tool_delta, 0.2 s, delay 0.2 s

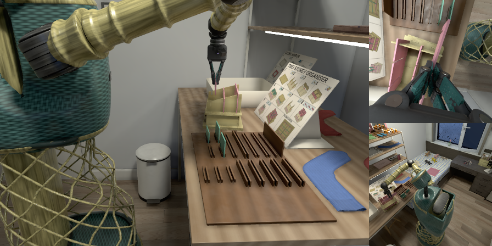R 140 250 1157, 0 100 -2, -100 0 10, 3. Base. Camera 460, 0 37 93, 100 -1 0

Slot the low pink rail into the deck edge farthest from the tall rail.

R442514517500498502497 B500500500
